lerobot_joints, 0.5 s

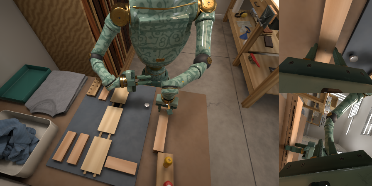R joints 16 40 -19 110 147 -74 3, 396 -112 990, 0 100 0, -50 0 87, 18. L joints 63 -4 -59 65 86 -123 -101, 515 -30 843, 1 0 -100, -32 -95 0, 50. Torso joints 313. Base. Camera 913 -185 1569, -60 2 -80, 8 100 -3
{"right_j1.pos": 16.5, "right_j2.pos": 40.5, "right_j3.pos": -19.1, "right_j4.pos": 110.4, "right_j5.pos": 146.7, "right_j6.pos": -73.8, "right_j7.pos": 3.1, "right_grip.pos": 16, "left_j1.pos": 62.7, "left_j2.pos": -4.1, "left_j3.pos": -59.4, "left_j4.pos": 65.0, "left_j5.pos": 86.0, "left_j6.pos": -123.1, "left_j7.pos": -101.0, "left_grip.pos": 45, "t1.pos": 313.0, "forward.pos": 0.0, "left.pos": 0.0, "turn_left.pos": 0.0}

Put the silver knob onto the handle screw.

{"right_j1.pos": 16.5, "right_j2.pos": 40.5, "right_j3.pos": -19.1, "right_j4.pos": 110.4, "right_j5.pos": 146.7, "right_j6.pos": -73.8, "right_j7.pos": 3.1, "right_grip.pos": 16, "left_j1.pos": 62.7, "left_j2.pos": -4.2, "left_j3.pos": -59.4, "left_j4.pos": 64.7, "left_j5.pos": 85.8, "left_j6.pos": -122.9, "left_j7.pos": -101.3, "left_grip.pos": 62, "t1.pos": 313.1, "forward.pos": -0.2, "left.pos": 0.1, "turn_left.pos": 0.0}
